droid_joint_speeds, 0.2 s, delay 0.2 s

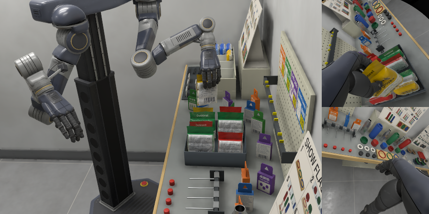R joints 104 37 -41 120 62 -109 -22, 291 -447 1108, 0 -1 -100, 100 0 0, 96, tips 15 -12 123, 21 106 124, 4 106 125, -13 107 122, -28 104 102. L joints -51 61 81 113 -27 -115 -93, 431 139 1063, -1 2 -100, -61 79 2, 8, tips 16 -37 124, 21 -61 125, 4 -59 125, -12 -56 122, -28 -57 109. Torso joints 696. Base. Camera 1200 -979 1708, -60 64 -48, 76 64 -9

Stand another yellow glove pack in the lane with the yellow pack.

[0.00, 0.01, 0.01, 0.00, 0.01, 0.00, 0.00, 0.00, 0.000, 0.000, 0.000, 0.000, 0.000, 0.000, 0.000, 0.000, 0.000, 0.000, 0.000, 0.000, 0.000, 0.000, 0.000, 0.73, 0.50, 0.28, 0.14, -0.51, 0.03, -0.74, 1.00, 0.000, 0.000, 0.000, 0.000, 0.000, 0.000, 0.000, 0.000, 0.000, 0.000, 0.000, 0.000, 0.000, 0.000, 0.000, -0.003, 0.000, 0.000, 0.00]
